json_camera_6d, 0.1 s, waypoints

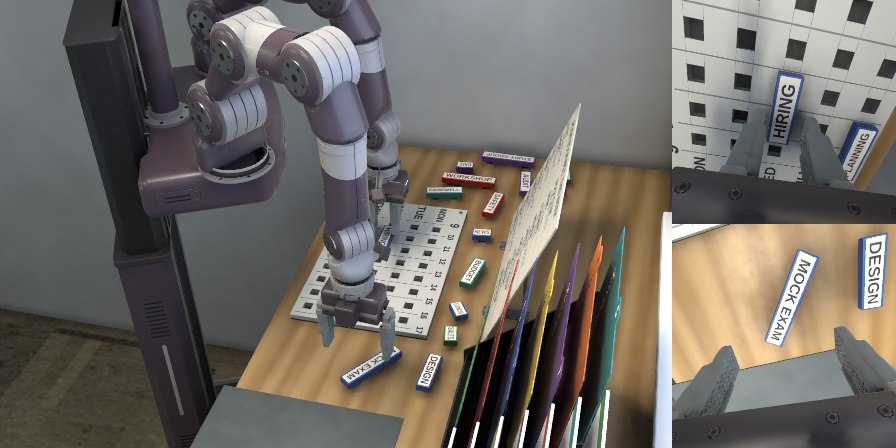R 36 197 1472, 7 80 59, 93 16 -34, 94. L 98 1 1798, 8 80 59, -95 -11 28, 35. Base. Camera 1106, -8 -80 -59
{"right": {"position": [0.036, 0.197, 1.472], "rotation": [0.367, -0.573, 0.733, 0.927, 0.164, -0.337], "gripper": 0.094}, "left": {"position": [0.098, 0.001, 1.798], "rotation": [-0.294, 0.586, -0.755, -0.953, -0.115, 0.281], "gripper": 0.035}, "base": [0.000, 0.000, 0.000]}

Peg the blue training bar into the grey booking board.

{"right": {"position": [0.036, 0.196, 1.472], "rotation": [0.365, -0.573, 0.734, 0.928, 0.165, -0.333], "gripper": 0.094}, "left": {"position": [0.106, -0.051, 1.852], "rotation": [-0.294, 0.587, -0.754, -0.953, -0.118, 0.279], "gripper": 0.042}, "base": [0.000, 0.000, 0.000]}
